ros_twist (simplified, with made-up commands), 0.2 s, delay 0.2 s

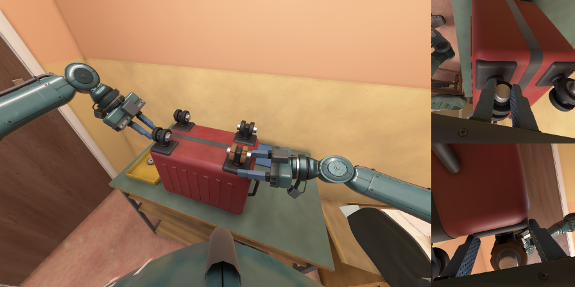R 401 -73 273, 29 93 -24, -95 30 0, 68. L 494 227 310, 10 -55 -83, 91 -28 29, 21. Base. Head 2 41. Camera 114 3 592, 76 3 -65, 3 -100 0

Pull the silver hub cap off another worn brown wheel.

right_twist: {linear: {x: -0.005, y: -0.006, z: 0.000}, angular: {x: 0.00, y: 0.00, z: 0.00}}
right_gripper: {position: 0.058}
left_twist: {linear: {x: 0.004, y: 0.014, z: 0.000}, angular: {x: 0.00, y: 0.00, z: 0.00}}
left_gripper: {position: 0.000}
cmd_vel: {linear: {x: 0.000, y: 0.000}, angular: {z: 0.00}}
head: {pan: 0.00, tilt: 0.00}
